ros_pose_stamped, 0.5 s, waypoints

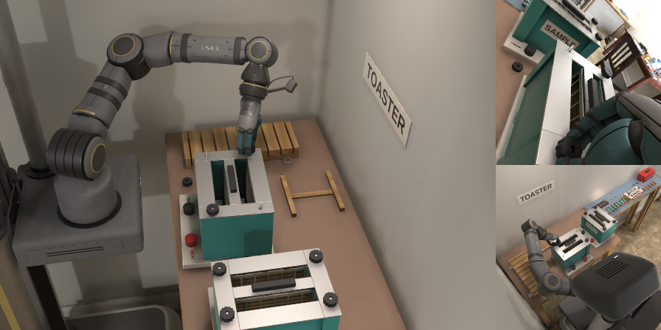R 442 -2 168, 0 0 -100, -52 -86 0, 18, tips 13 24 104, 17 55 106, 4 54 104. Base. Camera 256 -1022 1009, 13 75 -65, 99 -17 0
pose: {position: {x: 0.4418, y: -0.0020, z: 0.1685}, orientation: {x: 0.964, y: -0.268, z: -0.002, w: 0.002}}
gripper: {position: 0.0183}
thumb: {thumb_x: 0.0129, thumb_y: 0.0240, thumb_z: 0.1043}
index: {index_x: 0.0174, index_y: 0.0555, index_z: 0.1055}
middle: {middle_x: 0.0039, middle_y: 0.0542, middle_z: 0.1044}
base: {forward: 0.0000, left: 0.0000, turn_left: 0.000}

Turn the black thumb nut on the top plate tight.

pose: {position: {x: 0.4415, y: -0.0019, z: 0.1695}, orientation: {x: 0.976, y: -0.219, z: -0.002, w: 0.001}}
gripper: {position: 0.0198}
thumb: {thumb_x: 0.0131, thumb_y: 0.0228, thumb_z: 0.1044}
index: {index_x: 0.0175, index_y: 0.0567, index_z: 0.1055}
middle: {middle_x: 0.0038, middle_y: 0.0554, middle_z: 0.1046}
base: {forward: -0.0001, left: 0.0000, turn_left: 0.000}
